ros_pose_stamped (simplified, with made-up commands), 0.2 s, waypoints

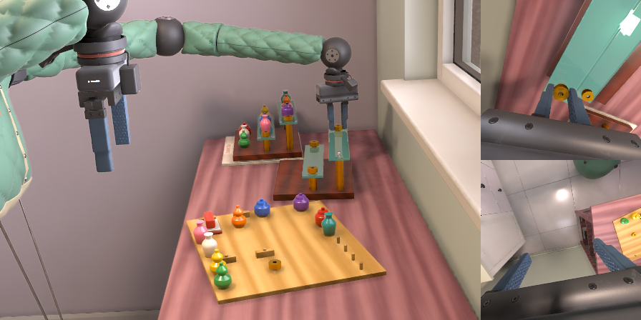R 524 -525 1180, 0 0 -100, 0 100 0, 110. L 916 541 890, 0 0 -100, -98 -20 0, 26. Base. Camera 755 -1461 1463, -6 95 -31, 100 4 -7
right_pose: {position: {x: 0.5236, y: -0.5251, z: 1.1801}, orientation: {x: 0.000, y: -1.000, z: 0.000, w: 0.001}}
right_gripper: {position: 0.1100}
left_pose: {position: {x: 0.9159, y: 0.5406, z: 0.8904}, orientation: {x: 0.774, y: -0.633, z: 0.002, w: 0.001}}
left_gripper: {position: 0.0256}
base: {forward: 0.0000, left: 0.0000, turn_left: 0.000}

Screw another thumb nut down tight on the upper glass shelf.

right_pose: {position: {x: 0.5237, y: -0.5251, z: 1.1798}, orientation: {x: 0.000, y: -1.000, z: -0.001, w: 0.001}}
left_pose: {position: {x: 0.9165, y: 0.5410, z: 0.8903}, orientation: {x: 0.602, y: -0.799, z: 0.002, w: 0.001}}
left_gripper: {position: 0.0076}
base: {forward: -0.0001, left: 0.0000, turn_left: 0.000}
